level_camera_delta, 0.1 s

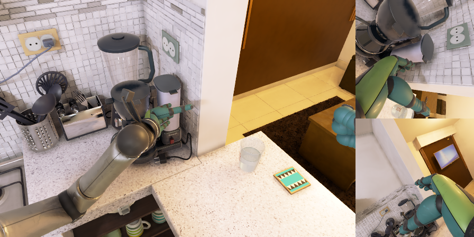R 100 155 111, -73 18 66, 55 -40 73, 96, tips 15 -12 123, 21 106 124, 4 106 125, -13 107 122, -28 104 102. L 0 473 617, 82 4 58, 51 -53 -68, 96, tips 15 12 123, 21 -106 124, 4 -106 125, -13 -107 122, -28 -104 102. Camera 767, 0 64 77, 100 0 0

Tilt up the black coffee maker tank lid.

R500500500 L500502501499499500500t500500500i500500500m500500500
